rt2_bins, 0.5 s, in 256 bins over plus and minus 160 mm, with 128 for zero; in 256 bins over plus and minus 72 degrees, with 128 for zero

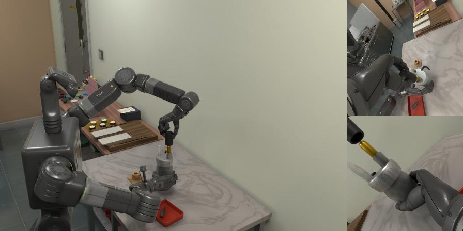R 449 237 100, 23 96 -18, 97 -23 0, 73, tips 15 3 124, 21 91 125, 4 92 125, -13 93 121, -28 91 108. L 466 217 319, 0 0 -100, 74 -68 0, 26, tips 15 -26 124, 23 -66 125, 5 -67 125, -10 -43 56, -22 -42 51. Base. Camera 203 -1186 1021, 18 90 -39, 98 -19 2

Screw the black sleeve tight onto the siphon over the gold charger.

0 128 128 128 128 128 128 100 127 128 127 128 128 128 128 128 128 129 128 129 128 129 128 129 129 109 128 128 128 225 128 128 128 128 128 128 128 128 128 128 128 128 128 128 128 128 128 128
